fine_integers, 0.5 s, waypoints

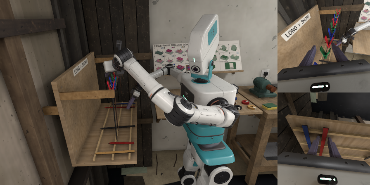R 478 -410 982, 49 -7 -87, 14 99 0, 34. L 551 -25 1387, 23 -84 -49, -96 -27 0, 64. Base. Camera 499 900 1658, -8 -92 -39, -99 11 -5
47759,-41037,98180,1810,26137,-498,3391,55117,-2536,138653,18172,-13804,10597,6385,0,0,0

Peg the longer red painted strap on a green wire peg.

47745,-41014,98256,1811,26140,-498,0,55554,-2573,138610,18174,-13820,10683,1064,0,-3,-3
